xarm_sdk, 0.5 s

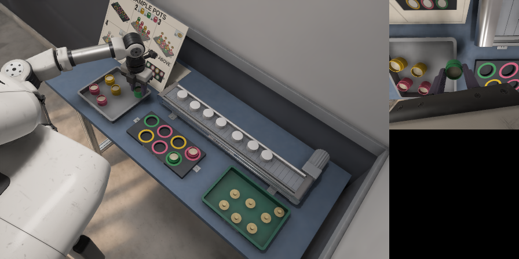R 714 58 84, 0 0 -100, -6 -100 0, 38. Base. Camera 39 -418 1004, 54 18 -82, 42 -91 8
arm.set_servo_cartesian([714.4, 58.1, 84.4, -179.9, 0.1, -3.6])
arm.set_gripper_position(296)
base.move(0.0, 0.0, 0.0)

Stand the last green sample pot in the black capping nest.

arm.set_servo_cartesian([654.4, -27.9, 68.9, -180.1, 0.3, -3.7])
arm.set_gripper_position(219)
